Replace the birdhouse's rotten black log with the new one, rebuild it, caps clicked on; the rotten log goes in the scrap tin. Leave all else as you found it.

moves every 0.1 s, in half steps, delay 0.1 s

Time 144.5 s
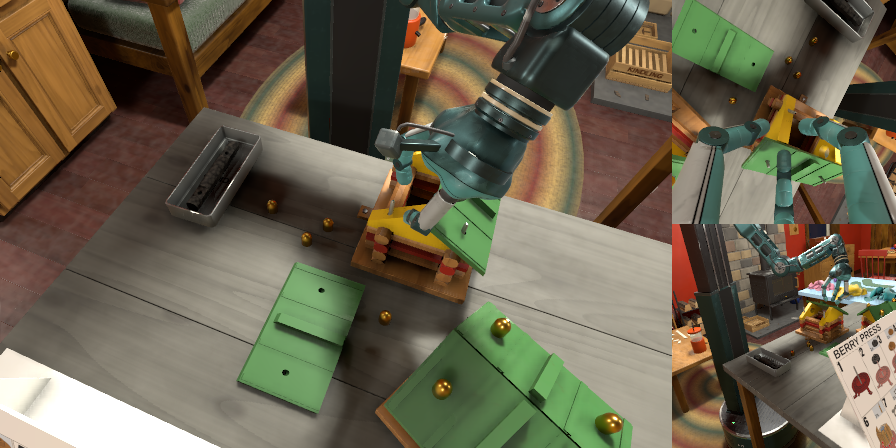C555 R525598328478595524539486591041t500472652i525514652m475514652e529561392

R396548434479498478500
R405564436477498481500
R417584443477498487500
R434602454482498491500
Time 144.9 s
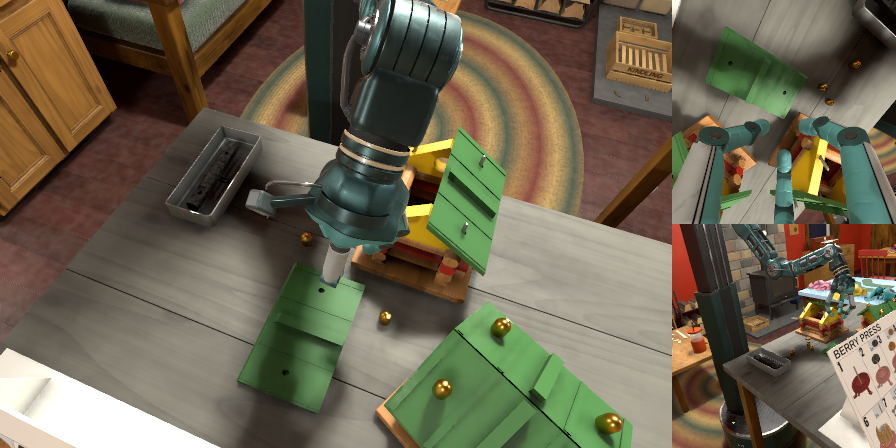C555 R503607315495599510536492593041t500472652i525514652m475514652e515561390

R457602468487500494500
R480586484491500498500
R495558493
R501530498
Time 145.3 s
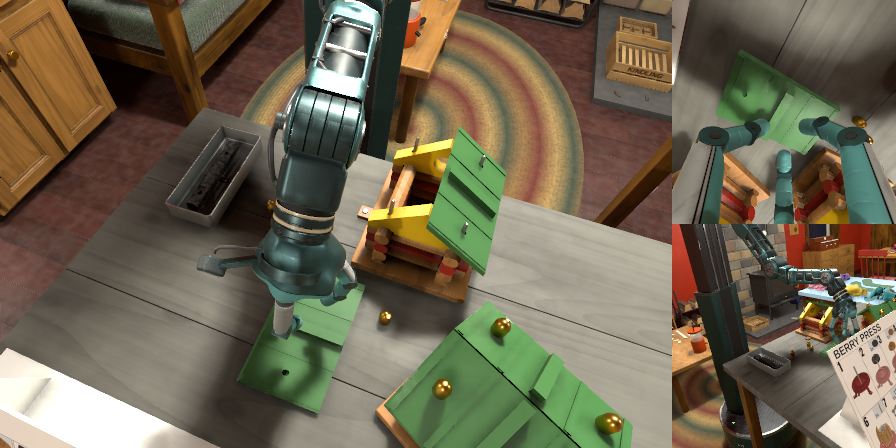C555 R492626308500600501535499594041t500472652i525514652m475514652e509559388

hold
hold
hold
hold
